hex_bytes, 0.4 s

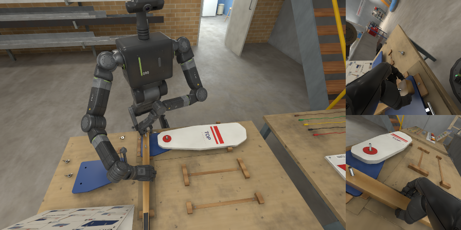R -145 828 390, -4 96 26, 99 0 16, 33, tips 15 21 125, 21 70 125, 3 69 125, -12 68 122, -28 66 110. L -180 825 654, 4 97 -25, 98 1 20, 24, tips 14 -19 124, 16 -71 126, 6 -45 63, -10 -43 56, -22 -42 51. Base. Camera 863, 0 70 71, 100 0 0

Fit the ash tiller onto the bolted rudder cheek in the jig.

8008008008008008007688047738038028968027FF8A38018008938018028B28008008008008008008009D680388B8027F475680480080384680281081B80580F823800800800
